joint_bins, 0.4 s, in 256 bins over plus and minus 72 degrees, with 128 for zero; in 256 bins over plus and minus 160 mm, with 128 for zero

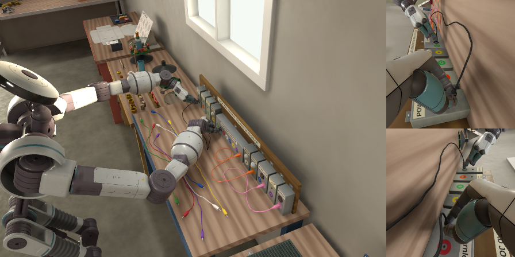R joints 89 12 -72 69 50 -30 -50, 948 172 53, 78 3 -62, -2 100 3, 0, tips 22 44 152, 25 70 155, 9 56 79. L joints 84 50 -55 48 128 -55 -138, 945 520 51, 78 -3 -63, 2 100 -3, 0, tips 22 -45 153, 25 -72 156, 9 -56 80. Torso joints 461. Base. Camera 375 -1187 1194, 24 76 -61, 93 -35 -7

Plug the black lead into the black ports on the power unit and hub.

129 126 127 122 135 131 122 0 128 128 128 128 128 128 128 128 127 130 123 128 119 127 125 125 0 128 129 129 128 128 129 128 128 127 128 128 128 128
